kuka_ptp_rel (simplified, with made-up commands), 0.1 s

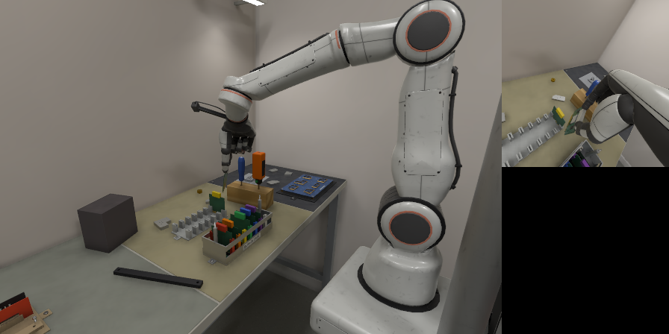R joints -14 -2 113 -62 60 78, 618 14 227, 19 3 -98, 59 -80 9, 18, tips 22 40 176, 22 94 178, 9 64 90, -15 60 80, -31 60 73. Torso joints 432. Base. Camera -31 611 494, 64 -71 -30, -74 -67 -1

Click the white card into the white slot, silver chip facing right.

PTP_REL {A1 -0.97, A2 0.82, A3 -1.05, A4 -1.31, A5 6.49, A6 5.40}
GRIP(2.4)
